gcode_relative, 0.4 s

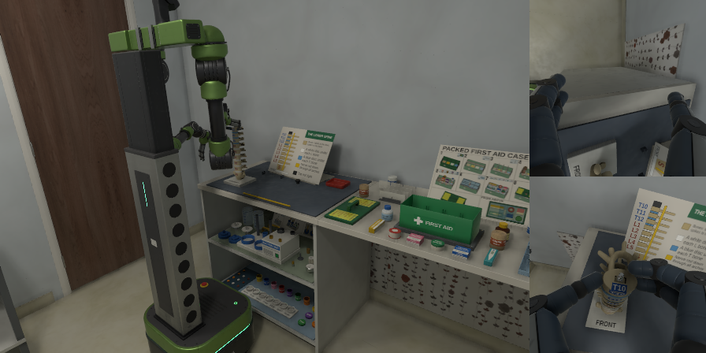R 481 104 1129, 84 7 -54, 20 -96 20, 30, tips 0 -24 129, 12 19 129, -12 26 130. L 499 379 950, 37 17 -92, 93 -9 36, 126, tips 0 75 146, 12 -72 147, -12 -72 147. Base. Camera -877 -1376 1507, 69 65 -32, 67 -74 -6

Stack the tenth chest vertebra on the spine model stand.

T1 G91 G1 X0.0 Y0.0 Z0.0 A0.0 B0.0 C0.0 S28.7
T1 M100 (thumb) 0.0 -4.9 1.9
T1 M100 (middle) 0.0 7.7 2.7
T2 G91 G1 X9.4 Y2.7 Z6.8 A5.3 B0.3 C-3.4 S107.8
T2 M100 (thumb) 0.0 -12.6 0.2
T2 M100 (index) 0.0 12.9 0.3
T2 M100 (middle) 0.0 12.9 0.3
